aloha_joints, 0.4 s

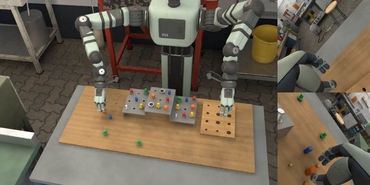R joints 105 63 57 107 38 21 -59, 525 -307 910, 0 0 -100, 100 9 0, 30, tips 13 18 104, 20 60 105, 5 60 105, -8 34 55. L joints 142 37 24 101 34 -1 -28, 572 301 1053, 0 -1 -100, -100 -9 0, 26, tips 12 -19 104, 20 -58 105, 5 -59 105, -8 -34 55. Torso joints 772. Base. Camera 1514 213 2103, -67 -21 -71, -23 97 -7
[2.484, 0.649, 0.411, 1.770, 0.602, -0.017, -0.485, 0.33, 0.012, -0.019, 0.104, 0.020, -0.058, 0.105, 0.005, -0.059, 0.105, -0.008, -0.034, 0.055, 1.827, 1.108, 0.993, 1.863, 0.662, 0.358, -1.032, 0.37, 0.013, 0.018, 0.104, 0.020, 0.060, 0.105, 0.005, 0.060, 0.105, -0.008, 0.034, 0.055, 0.772, 0.000, 0.000, 0.000]

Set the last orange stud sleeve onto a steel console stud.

[2.483, 0.649, 0.411, 1.769, 0.602, -0.017, -0.485, 0.33, 0.013, -0.020, 0.105, 0.020, -0.059, 0.105, 0.005, -0.058, 0.105, -0.008, -0.034, 0.055, 1.785, 1.099, 0.973, 1.846, 0.602, 0.375, -1.055, 0.29, 0.013, 0.022, 0.104, 0.020, 0.055, 0.105, 0.005, 0.055, 0.105, -0.008, 0.034, 0.055, 0.772, 0.000, 0.000, 0.000]
